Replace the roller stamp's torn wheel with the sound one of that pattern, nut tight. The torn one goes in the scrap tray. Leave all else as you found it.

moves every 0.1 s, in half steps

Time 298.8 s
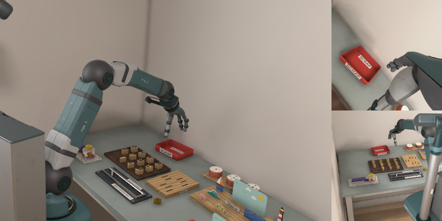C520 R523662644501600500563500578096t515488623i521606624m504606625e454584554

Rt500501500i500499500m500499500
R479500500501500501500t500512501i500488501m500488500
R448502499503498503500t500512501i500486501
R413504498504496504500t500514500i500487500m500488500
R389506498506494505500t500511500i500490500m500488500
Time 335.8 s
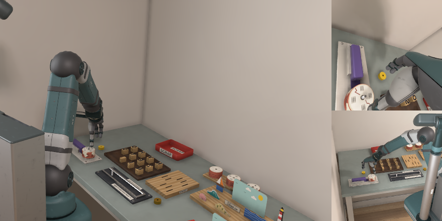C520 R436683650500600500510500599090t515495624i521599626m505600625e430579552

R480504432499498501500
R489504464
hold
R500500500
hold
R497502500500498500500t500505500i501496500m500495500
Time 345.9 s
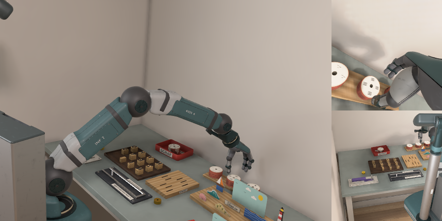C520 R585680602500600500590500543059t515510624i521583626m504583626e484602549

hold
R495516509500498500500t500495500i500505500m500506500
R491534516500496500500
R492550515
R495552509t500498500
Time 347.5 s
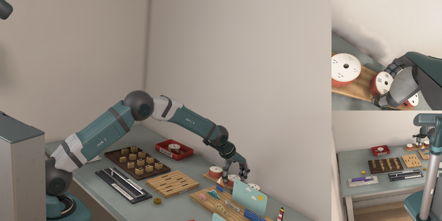C520 R583692604500600500589500545056t515511624i521583626m504582626e487605551

Rt500504500i500495500m500495500
Rt500504500i500495500m500495500
Rt500499500i500495500m500499500
Rt500502500i500498500m500499500
Rt500509499i500496499m500497499
Rt501516498i500492499m500495499
Rt501517498i500491499
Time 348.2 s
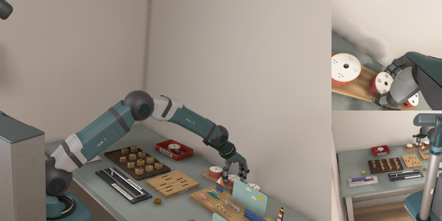C520 R583692604500600500589500545050t515513624i521578625m504578626e487605551

Rt501517498i500489499m501493499
hold
Rm500493498
hold
hold
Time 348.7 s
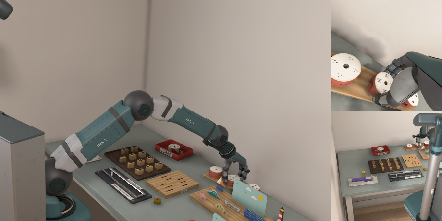C520 R583692604500600500589500545049t515514624i521578626m504578625e487605551

R500482500
R500460500
R500426500
R497404500
R479394506500496500500
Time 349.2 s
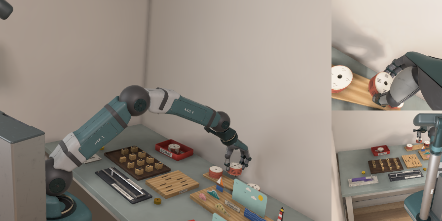C520 R583676604500600500589500545049t515514624i521578626m504578625e483601550

R454400513500494500500
R419434522500490500500
R393472531500486500500
R380494533499484501500
R379500534499484501500
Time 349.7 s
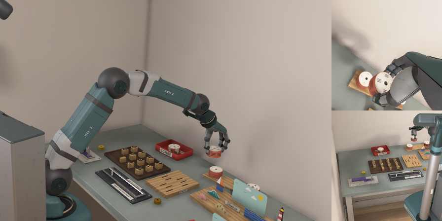C520 R558664611501600500584500555049t515514624i521578626m504578625e467587546

R376500534499482501500
R375500536500482503500
R375500539500482503500
R375500539500480500500
R373500537500478500500
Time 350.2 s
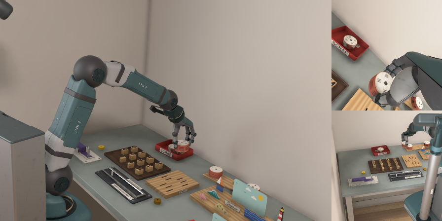C520 R527664619501600500573499569049t515514624i521578626m504578625e450578542

R373500537499476501500
R373500537499476501500
R375500539500476503500
R372500539500474503500
R372500539499472501500
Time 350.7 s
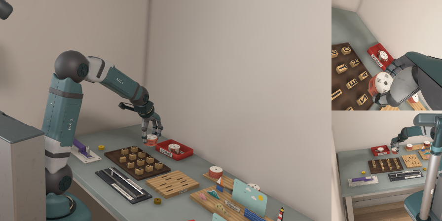C520 R494664628501600500555500583049t515514624i521578626m504578625e437575536

R372500539500472500500
R371498538501472501500
R369500539500470503500
R369500539499470501500
R369500539500470503500
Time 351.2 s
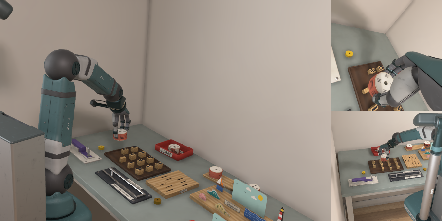C520 R462664636501600499531500595049t515514624i521578626m504578625e431574533

R369500539501470501500
R371506538501470501500
R379516534500472500500
R416534525499482501500
R456546514500492503500
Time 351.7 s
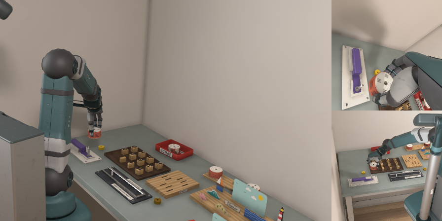C520 R437669643501600499510501599049t515514624i521578626m504578625e429574537

R482534505
R492512503
R497502500
hold
R497502500
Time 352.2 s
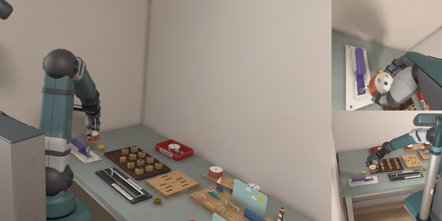C520 R435672644500600500510500600049t515514624i521578626m504577625e428575539

R487516502500496500500
R480530504500494500500
R480538504
R487538502500498500500
R494532500500498500500
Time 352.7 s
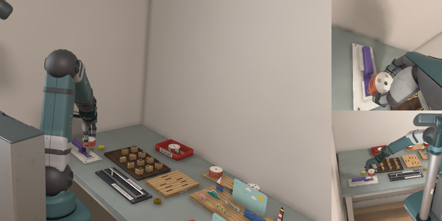C520 R431681645500600500507500600049t515514624i521578626m504577625e428576544

R497526500
R499522499
R500522500
R501522501
R503522500t502517497i499489498m501494499
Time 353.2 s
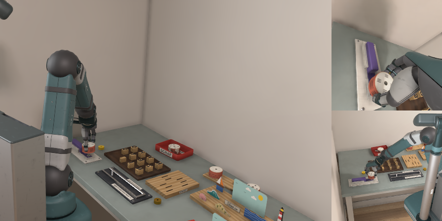C520 R431687645500600500507500600049t515514624i521578626m504577625e428577548

R501520499
R500520500
R500522500
R500520500
R501512499
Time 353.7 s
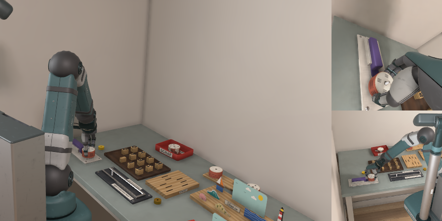C520 R431692645500600500507500600049t516514624i521578625m504577625e429578552

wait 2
R500502500500500500500
Rt500513499i499492499m500496500
Rt500504500i500497500m500499500
Rt500499500i500501500m500501500
Rt500497500i500503500m500503500
Rt500495500i500505500m500505500
Ri500506500m500506500
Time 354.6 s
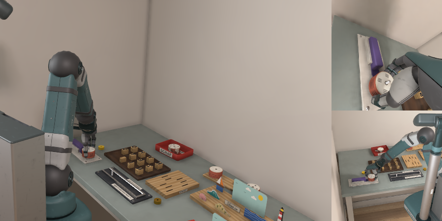C520 R431692645500600500507500600058t516510624i521582625m504582626e429579552

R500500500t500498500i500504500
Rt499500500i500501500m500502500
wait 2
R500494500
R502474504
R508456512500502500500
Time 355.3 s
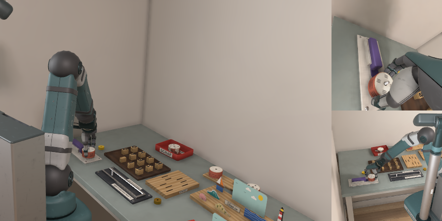C520 R431690645500600500507500600061t515509624i521584625m504585626e429578551

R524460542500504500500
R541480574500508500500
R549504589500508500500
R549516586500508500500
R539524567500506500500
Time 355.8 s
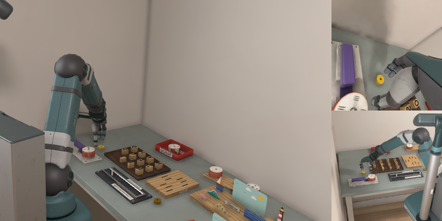C520 R440686660500600499512501599061t515509624i521584625m504585626e432583562

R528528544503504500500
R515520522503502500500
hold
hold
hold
